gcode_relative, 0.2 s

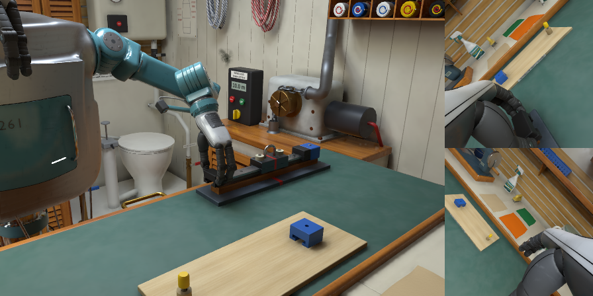R 409 -129 326, 0 0 -100, 100 0 0, 96, tips 15 -12 123, 21 106 124, 4 106 125. L 471 246 58, 0 0 -100, -98 20 0, 39, tips 15 -18 124, 23 -72 125, 7 -72 125. Camera 1001 -343 391, -62 72 -32, 75 66 1

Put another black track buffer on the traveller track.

T2 G91 G1 X3.2 Y15.5 Z-0.1 A0.0 B0.0 C0.0 S23.8
